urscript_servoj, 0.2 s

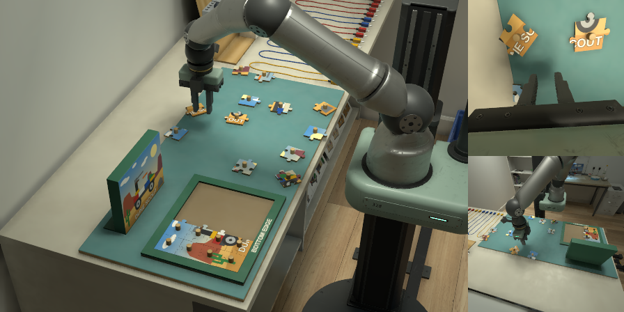R joints 72 51 -45 93 43 55 44, -84 -546 72, 0 1 -100, -4 100 1, 28. Torso joints 515. Camera 1342 67 1115, -74 -27 -62, -34 94 -1
servoj([1.2653, 0.8913, -0.7895, 1.6317, 0.7474, 0.9542, 0.7760])
rq_move(191)
set_torso([0.515])

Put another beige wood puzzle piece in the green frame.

servoj([1.3705, 0.9669, -0.7846, 1.4761, 0.7563, 1.0137, 0.8006])
